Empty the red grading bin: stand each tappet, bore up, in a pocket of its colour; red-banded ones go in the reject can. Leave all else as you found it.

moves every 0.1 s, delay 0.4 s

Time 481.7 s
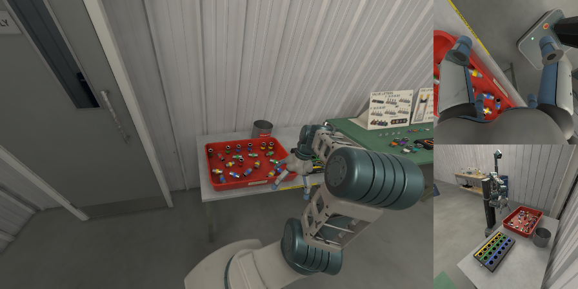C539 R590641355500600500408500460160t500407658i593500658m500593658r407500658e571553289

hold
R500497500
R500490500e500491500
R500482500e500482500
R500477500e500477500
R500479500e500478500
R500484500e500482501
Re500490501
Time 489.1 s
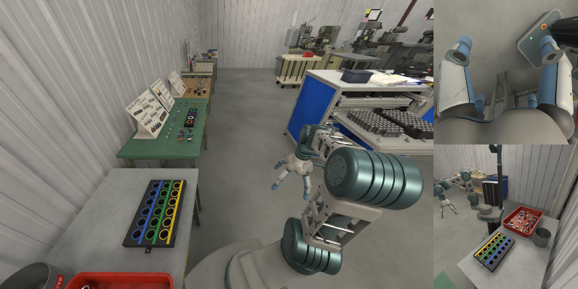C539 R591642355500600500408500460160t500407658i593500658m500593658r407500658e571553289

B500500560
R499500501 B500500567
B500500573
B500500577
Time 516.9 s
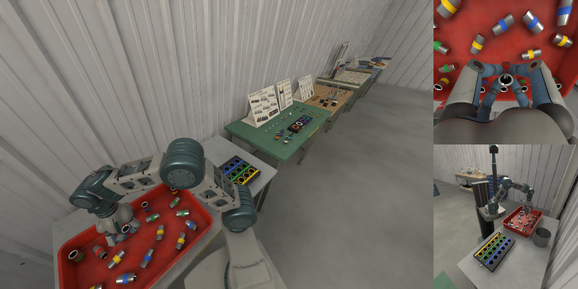C539 R415654307497600501400497501024t500478656i522500656m500521656r479500656e484564308

R496485556504494506500e506506518
R496487557504494506500
R497490557504494506500
R496492558504494506500
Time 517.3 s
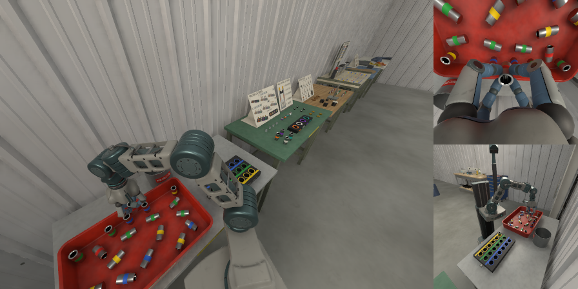C539 R413645328488599504401489491024t500478656i522500656m500521656r479500656e489563314

R495495558505494506500
R496497558505494506500
R496501557505494506500i482499491r515499493
R496503557505494506500
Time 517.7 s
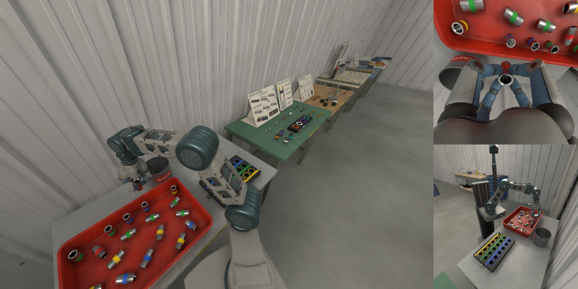C539 R411640352480598507403481482024t500478656i522500656m500521656r479500656e491565322

R496506553504494506500
R497508548504495506500
R498507535503497504500
R499505522502498503500
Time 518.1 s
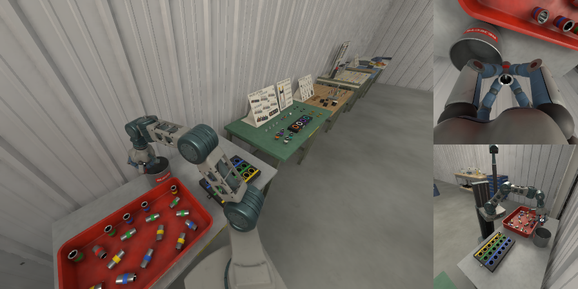C539 R409640376471595511407475472024t500478656i522500656m500521656r479500656e490569332

R498502510i482499491r515499493
R500500504501500501500i482499491r515499493
R500499500i482499491r515499493
Ri482499491r515499493
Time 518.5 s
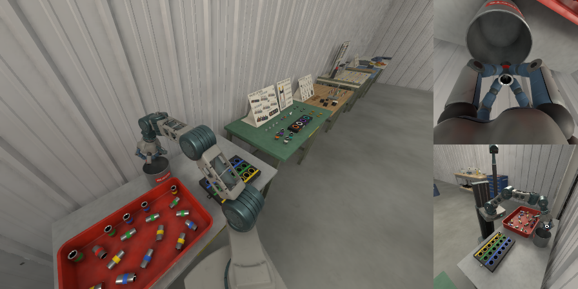C539 R407643394465593513411471465024t500478656i522500656m500521656r479500656e488575342

Ri482499491r515499493
R501502500i482499491r515499493
R501506500501501500500i482499491r515499493
R501514500i482498491r515498493
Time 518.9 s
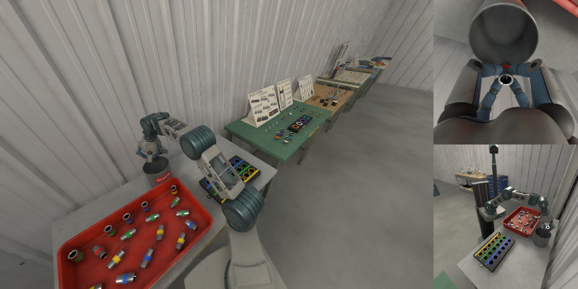C539 R407643396464592514411471464024t500478656i522500656m500521656r479500656e488577344

R501523499502501499500i482498491r515498493
R502530500502502499500i482498491r515498493
R502532500502502499500i482498491r515498493e498510500
R501532500i482498491r515498492
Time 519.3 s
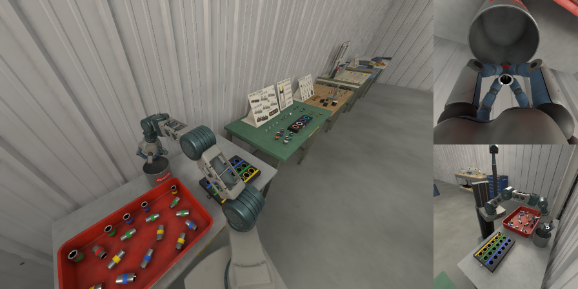C539 R407645396464592515411471465024t500478656i522500656m500521656r479500656e488577343

R501529500i482498491r515498492
R500523499t500506498i491499496m500491496r508499497
R501516500t500499500i499500500m500501500r500500501
R501509500t500498500i502500500m500502500r498500500
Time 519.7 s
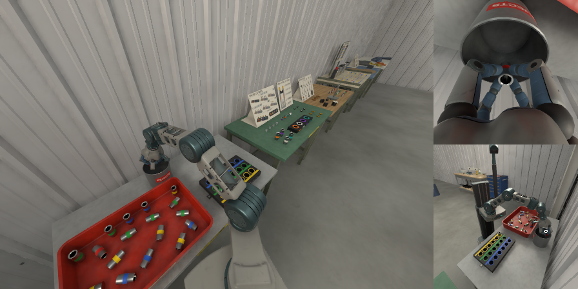C539 R408657396466592518410473466024t500478656i522500656m500521656r479500656e487579343

Rt500496500i504500500m500504500r496500500
Rr497500499
Rm500503500r497500500
Rt500498501i502500501m500503501r497500501
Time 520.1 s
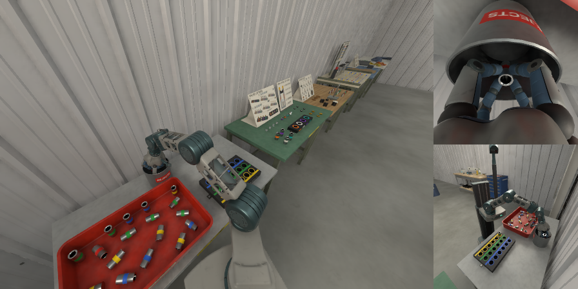C539 R408666396466592518410473466027t500477657i523500657m500523657r478500657e486583344

Rt500498501i502500501r497500501
Rt500498501i502500501m500502501
Rt500498500
Rr499500500
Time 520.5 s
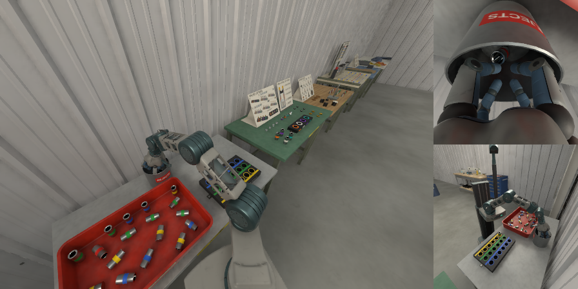C539 R408667396465592518410473466034t500474657i526500656m500526657r474500656e485583344

R500499500i501500500m500501500
R500493500
R500486499
R499475495
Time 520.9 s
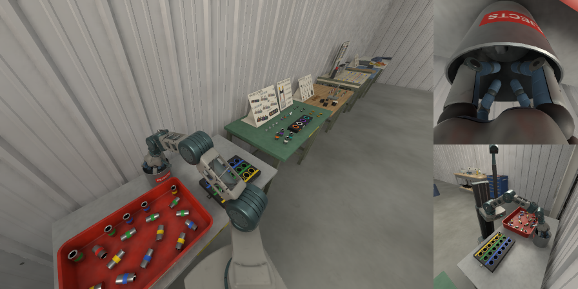C539 R408667396466592518410473466038t500471657i528500657m500528658r472500657e485583344

R496465490500501500500t500497500i504500500m500504500r496500500
R493462478499503500500
R490465467499504500500m500503500
R487472457498505500500t500499500
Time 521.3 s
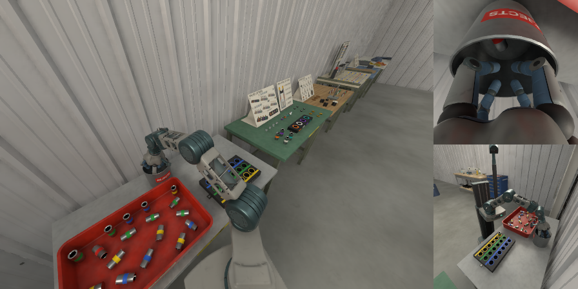C539 R408663396465592518410473466039t500471657i529500657m500529658r471500657e486582344

R485478452498506500500
R484485449498506500500
R483490446498506500500
R483495446498506500500
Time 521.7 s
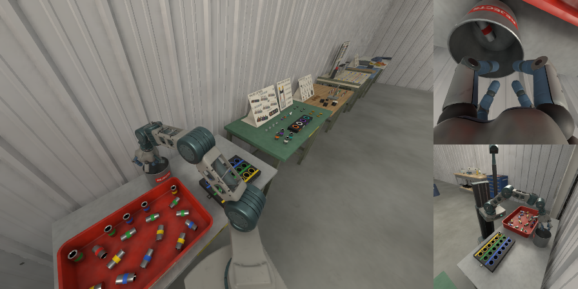C539 R405648386466592519409472470046t500468657i532500657m500532658r468500657e487575338

R483499446498506500500
R484505446498506500500e489502478
R484510446498506500500e487503478
R484514447498506500500e485504478
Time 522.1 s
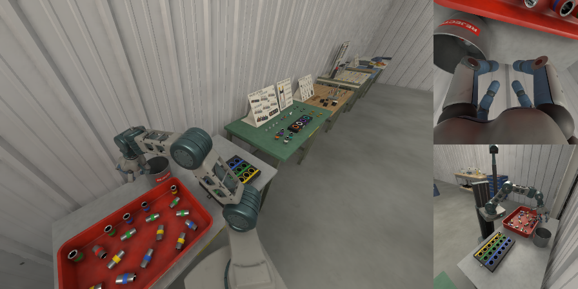C539 R398642364467592519407471479046t500468657i533500657m500533658r467500657e486569327

R483517448498505500500
R485523450498505500500
R487527453498506500500
R488528459499506501500
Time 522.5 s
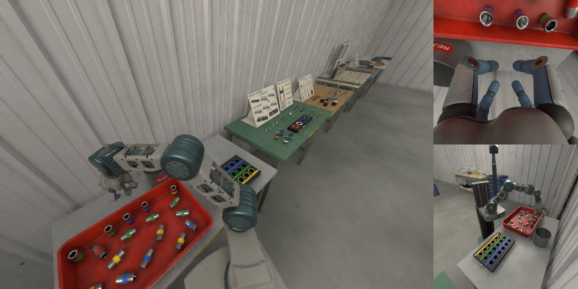C539 R391645342468593519405470488046t500468657i533500657m500533658r467500657e482568317

R489528465499504501500
R493522476499503500500
R496515486499502500500
R498507494
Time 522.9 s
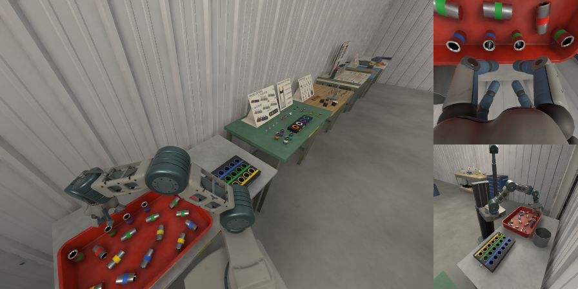C539 R386655321470593519405470497046t500468657i533500657m500533658r467500657e474571308

hold
hold
hold
R501504500
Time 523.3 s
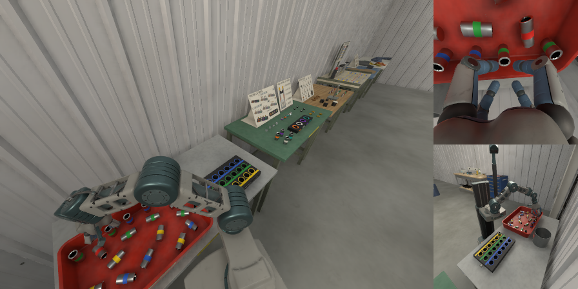C539 R383663312470593520405469502046t500468657i533500657m500533658r467500657e469575302

R501510500
R501518500
R501523501
R501524501
R500520500t500506500i494500500m500494500r505500500
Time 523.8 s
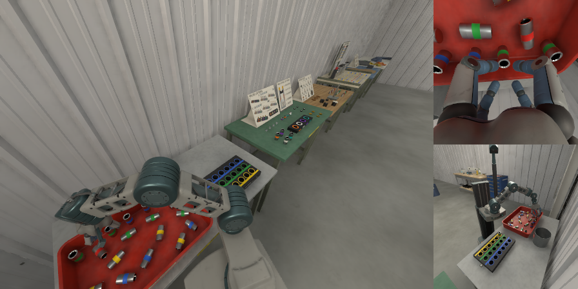C539 R383665312470593519405469502046t500468657i533500657m500533658r467500657e468575302

R500514500t500512500i488500500m500487500r511500500
R500508500t500512500i488500500r511500500
Rt500505500i493500500m500494500r510500500
Rt500501500i499500500m500497499r501500500
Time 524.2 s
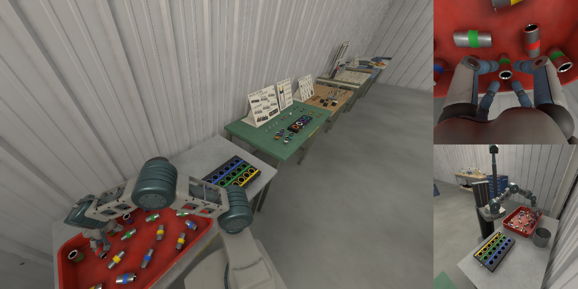C539 R383674312470593520405469502046t500468657i533500657m500533658r468500657e466578302

Rt500506497i491500496m500488494r507500496
Rt500512494i483500491m500480490r515500492
Rt500515492i478500488m500475487r521500489
Rt500514493i479500489m500476488r520500490
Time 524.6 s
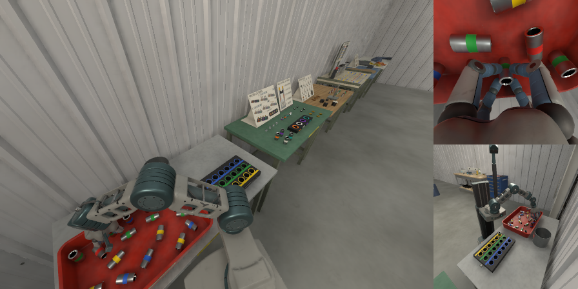C539 R383676312470593520405469502029t500477658i523500658m500525659r477500658e465580302

R500497501m500477488
R500493501i480500490r519500490
R500485500
R500478499
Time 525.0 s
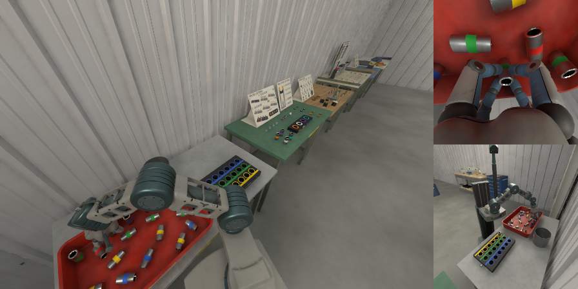C539 R383677312470594519405469502026t500478657i522500657m500523658r478500657e465580302

R500472499
R500470500
R500472500
R500477500
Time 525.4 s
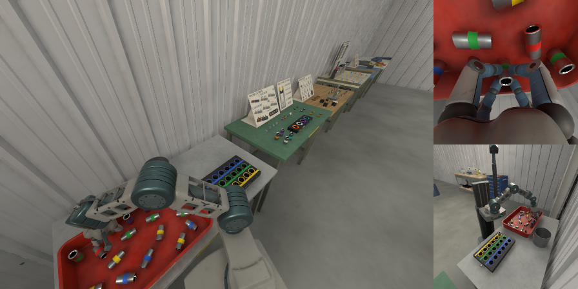C539 R383673312470593519405469501025t500478657i522500657m500523658r478500657e466579302

R500484500
R500489500
hold
R500498500
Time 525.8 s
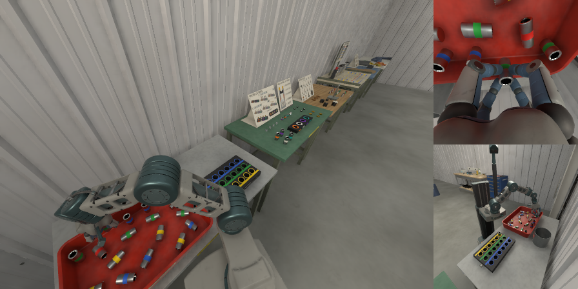C539 R383662312470593519405469501025t500478657i522500657m500523658r478500657e469574302

hold
hold
R506496503
R513493506
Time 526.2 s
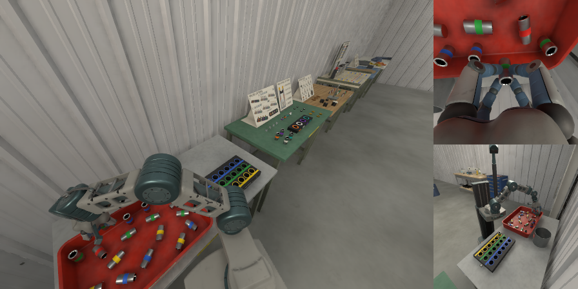C539 R383658312470593519405469501025t500478657i522500657m500523658r478500657e470572302

R524487511
R534484515499500500500
R542481520499501499500
R547481523e546486513
R548484523499501499500e548487512
R550487524e546486511
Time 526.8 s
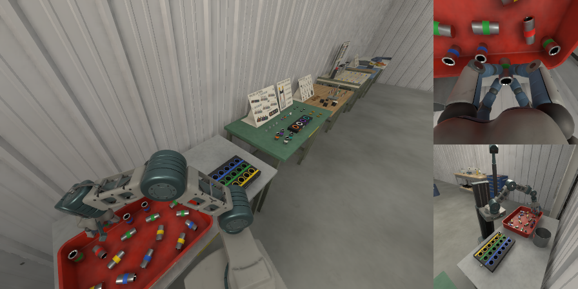C539 R388655315470593520405469501025t500478657i522500657m500523658r478500657e475570304

R550490524
R550493524499501498500
R551494525
R551496525
